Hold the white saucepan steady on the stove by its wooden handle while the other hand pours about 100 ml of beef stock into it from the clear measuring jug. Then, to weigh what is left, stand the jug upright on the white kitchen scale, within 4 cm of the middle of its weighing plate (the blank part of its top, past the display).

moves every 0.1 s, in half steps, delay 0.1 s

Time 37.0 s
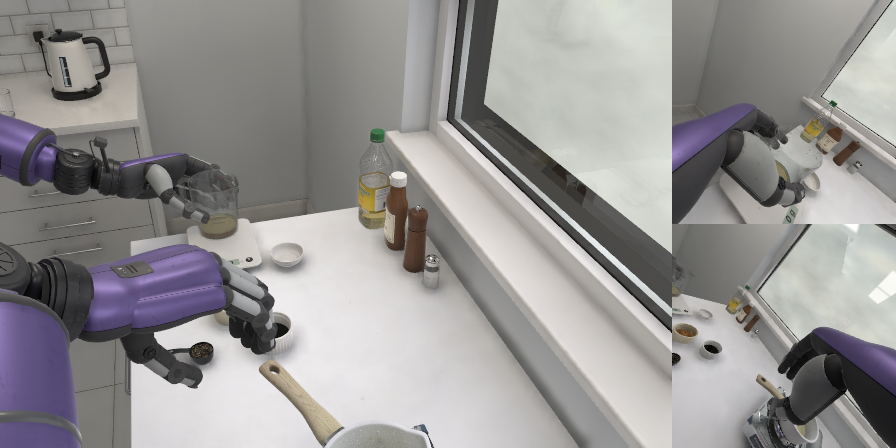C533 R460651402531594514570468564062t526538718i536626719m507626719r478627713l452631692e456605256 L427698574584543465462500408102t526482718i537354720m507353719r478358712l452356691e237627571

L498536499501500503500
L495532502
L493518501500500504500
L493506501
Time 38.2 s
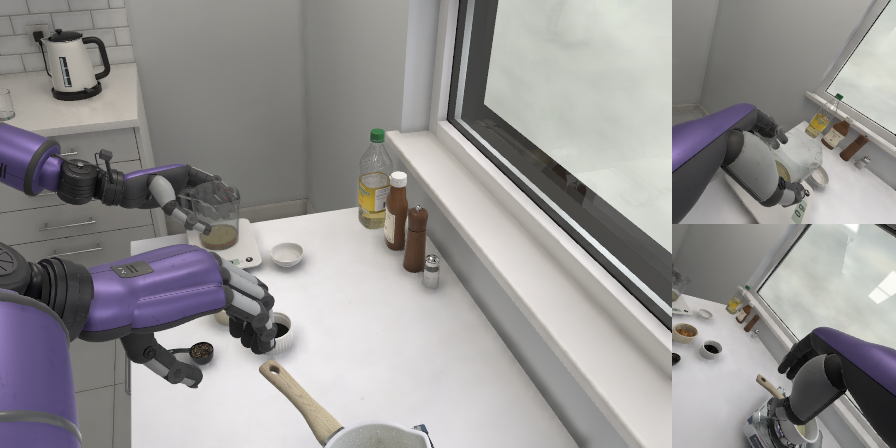C533 R460651402531594514570468564062t526538718i536626719m507626719r478627713l452631692e456605256 L427706574583545466462500407102t526482718i536354720m507353719r478357713l452356691e239632571

Lt500502500i500498500m500498500r500498500l500498500
Lt501502500i500497500m500497500r500497500l500496500
Lt501503500i500496500m500496500r500496500l500495500
Lt501508500i500492500m500493500r500489500l501491500
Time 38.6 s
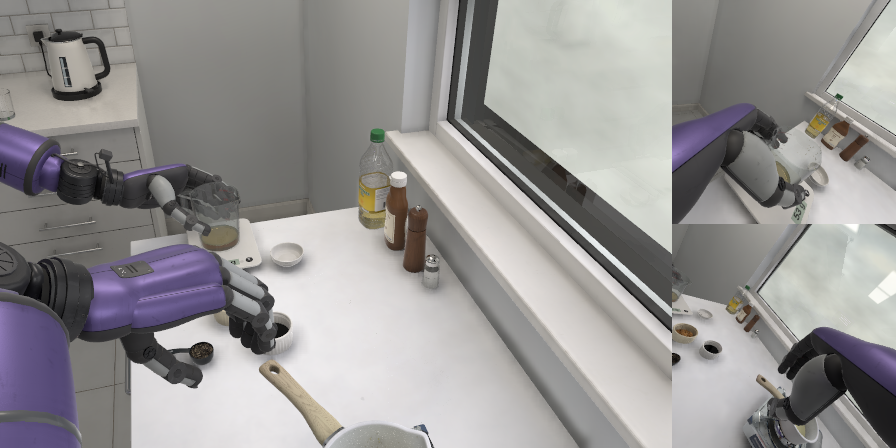C533 R460651402531594514570468564062t526538718i536626719m507626719r478627713l452631692e456605256 L427706574583545466462500407108t526485718i537351720m507350720r478355713l452353691e239632571

Li500494500m500495500r500490500
Lt500504500i500497500
Ll500499500
Lt500502500i500498500m500498500r500497500l499496499
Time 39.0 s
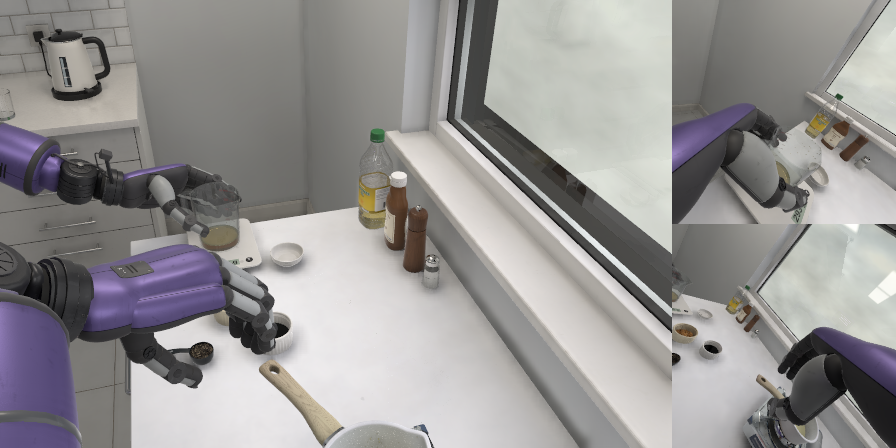C533 R460652402531594514570468564062t526538718i536626719m507626719r478627713l452631692e456605256 L427706574583545466462500407121t526492718i537345720m507345720r478345713l453345691e239632571

L492496499t500510500i500489500m500489500r500489500l499488496
L486494503t500512500i500487500m500487500r500487500l499487495
L475490507
L465486511
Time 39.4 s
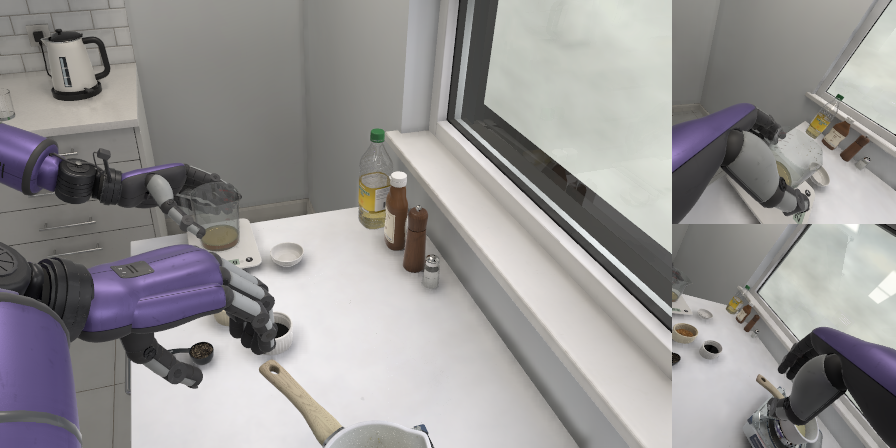C533 R460652402531594514570468564062t526538718i536626719m507626719r478627713l452631692e456605256 L425705575583545466463500407143t526503718i537333720m507333720r478333713l452332687e237632570

L452478516
L441466521
L436452523e457492478
L436440523e456490475
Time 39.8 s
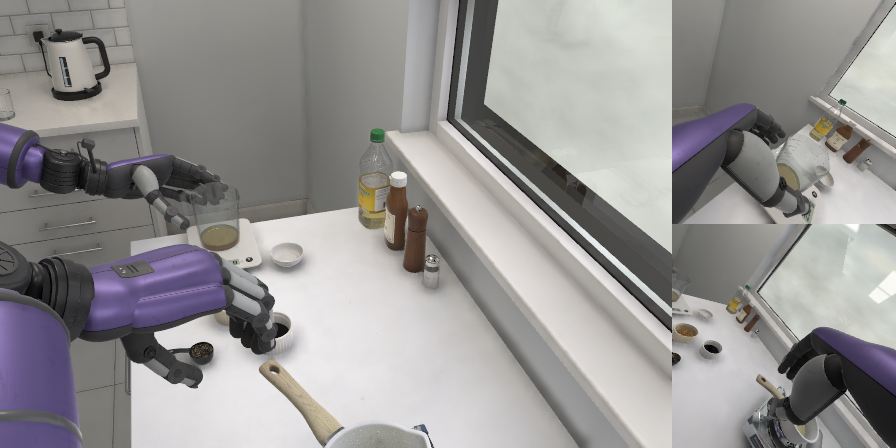C533 R460652402531594514570468564062t526538718i536626719m507626719r478627713l452631692e456605256 L415700579582546467463499407147t526505718i537332720m507332720r478331713l452330686e226631565

L440428523e462482477
L443418521e469472480
L451422518e481458490
L459432515e490452498
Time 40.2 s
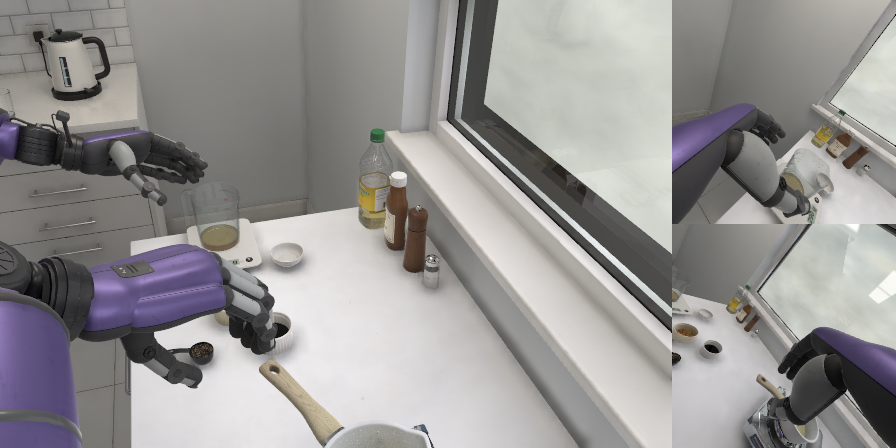C533 R460652402531594514570468564062t526538718i536626719m507626719r478627713l452631692e456605256 L402685584582546467463499407147t526505718i537332720m507332720r478331713l452330686e212626556

Re502512496 L470452509e504462506
L479470508e513478510
R497498501 L490482504e517492516
Le524504519
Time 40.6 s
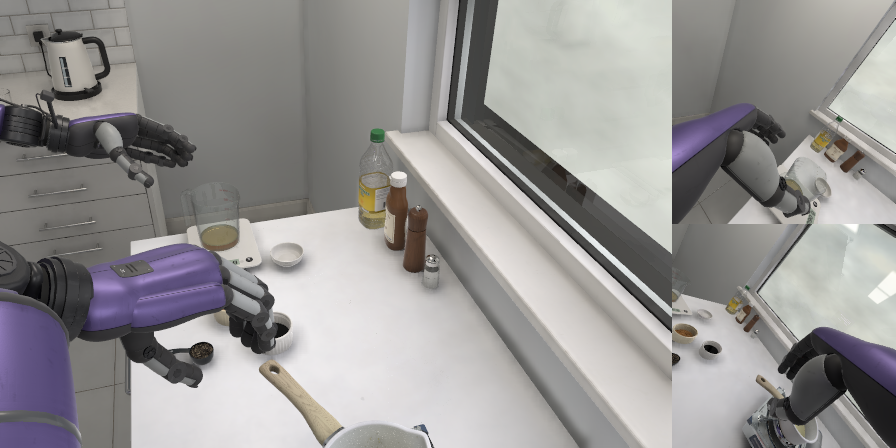C533 R460652402531594514570468564062t526538718i536626719m507626719r478627713l452631692e456605256 L397676586582546467463499407147t526505718i537332720m507332720r478331713l452330686e206616552

Re501508494
hold
L498494499
hold
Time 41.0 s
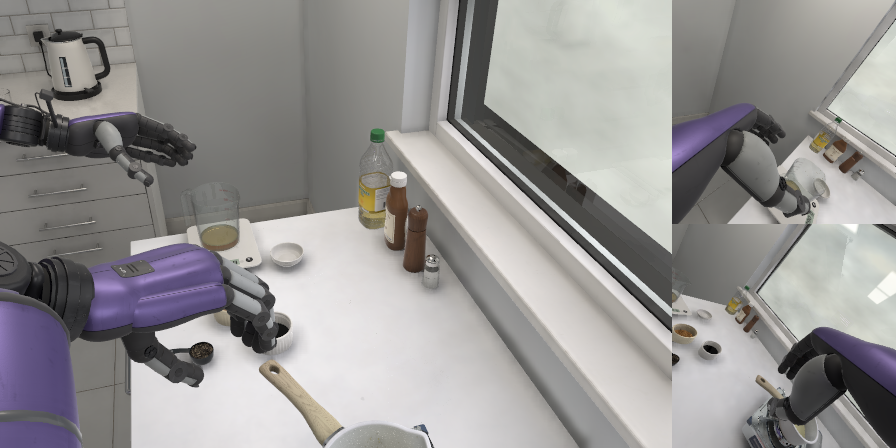C533 R461651402531594514570467564062t526538718i536626719m507626719r478627713l452631692e456605256 L397675586583545466462500407147t526505718i537332720m507332720r478331713l452330686e206616552

hold
hold
hold
hold
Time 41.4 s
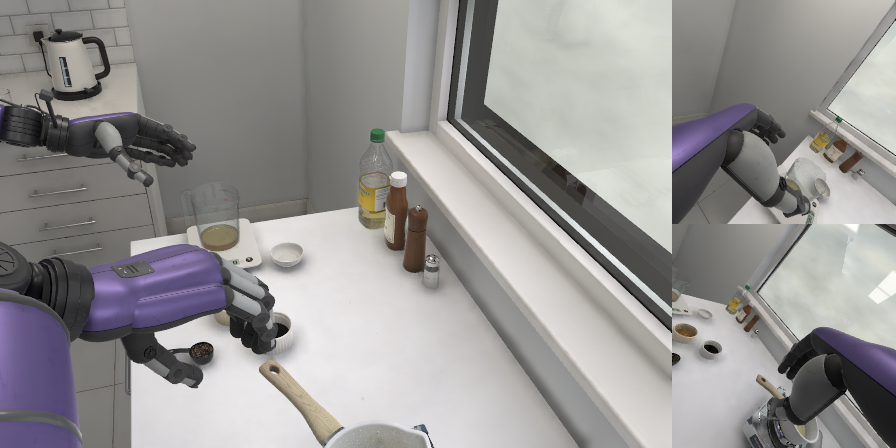C533 R461652402531594514570468564062t526538718i536626719m507626719r478627713l452631692e456605256 L397676586583545466462499407147t526505718i537332720m507332720r478331713l452330686e206616552

hold
hold
hold
hold
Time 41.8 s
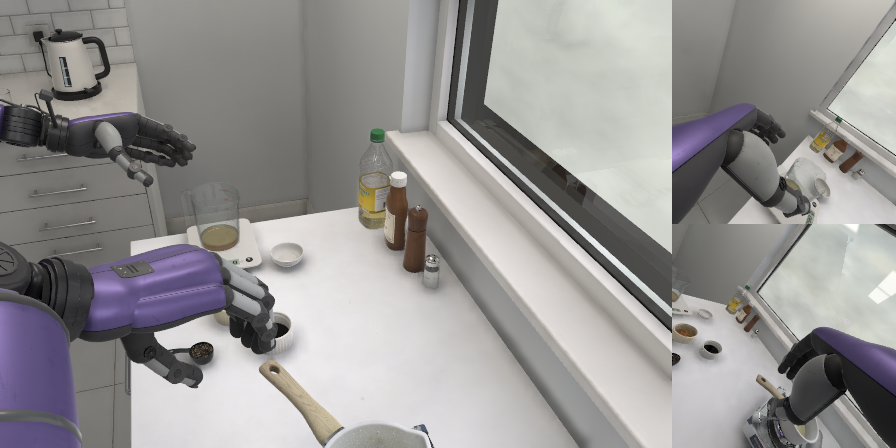C533 R461652402531594514570468564062t526538718i536626719m507626719r478627713l452631692e456605256 L397676586583545466462499407147t526505718i537332720m507332720r478331713l452330686e206616552

hold
hold
hold
hold
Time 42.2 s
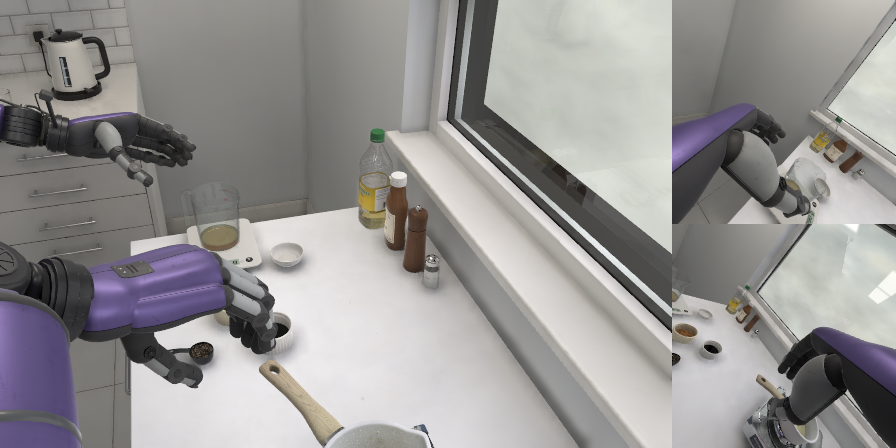C533 R461652402531594514570468564062t526538718i536626719m507626719r478627713l452631692e456605256 L397676586583545466462499407147t526505718i537332720m507332720r478331713l452330686e206616552

hold
